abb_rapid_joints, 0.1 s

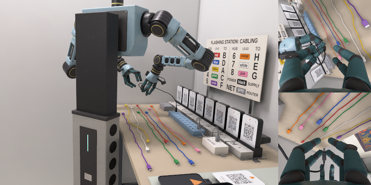R joints 42 42 -75 119 58 -66 -109, 339 -25 148, 0 42 -91, -100 0 0, 16, tips 19 -17 131, 19 16 131, -19 10 130, -19 -12 130. L joints -6 26 -19 126 61 -83 -53, 331 48 199, 0 -71 -71, -1 71 -71, 43, tips 19 30 131, 19 -30 131, -19 -30 131, -19 30 131. Torso joints 840. Base. Camera -944 -726 407, 85 50 -18, 51 -86 3
T_ROB_R: MoveAbsJ [41.8,42.4,-75.3,119.2,58.4,-65.6,-109.4], vmax, fine, tool0;
T_ROB_R: g_MoveTo 16.4;
T_ROB_R: Set_thumb [18.5,-16.6,130.8];
T_ROB_R: Set_index [18.6,16.0,130.9];
T_ROB_R: Set_middle [-18.6,10.4,129.9];
T_ROB_R: Set_ring [-18.6,-12.0,130.3];
T_ROB_L: MoveAbsJ [-5.6,26.3,-18.8,126.1,61.5,-83.5,-53.5], vmax, fine, tool0;
T_ROB_L: g_MoveTo 43.5;
T_ROB_L: Set_thumb [18.8,29.6,130.9];
T_ROB_L: Set_index [18.6,-30.0,130.6];
T_ROB_L: Set_middle [-18.6,-29.7,131.4];
T_ROB_L: Set_ring [-18.6,29.8,131.0];
Set_torso [840.4];
Set_base [0.0,0.0,0.0];

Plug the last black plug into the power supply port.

T_ROB_R: MoveAbsJ [41.8,42.5,-75.3,119.1,58.4,-65.6,-109.5], vmax, fine, tool0;
T_ROB_R: g_MoveTo 16.8;
T_ROB_R: Set_thumb [18.5,-16.8,130.9];
T_ROB_R: Set_index [18.6,16.8,130.8];
T_ROB_R: Set_middle [-18.6,-3.8,123.4];
T_ROB_R: Set_ring [-18.6,2.7,123.5];
T_ROB_L: MoveAbsJ [-5.0,25.9,-21.0,124.0,60.8,-81.5,-58.6], vmax, fine, tool0;
T_ROB_L: g_MoveTo 34.8;
T_ROB_L: Set_thumb [18.8,24.7,130.9];
T_ROB_L: Set_index [18.6,-26.5,130.6];
T_ROB_L: Set_middle [-18.6,-24.7,130.4];
T_ROB_L: Set_ring [-18.6,24.8,131.0];
Set_base [0.1,0.1,0.0];
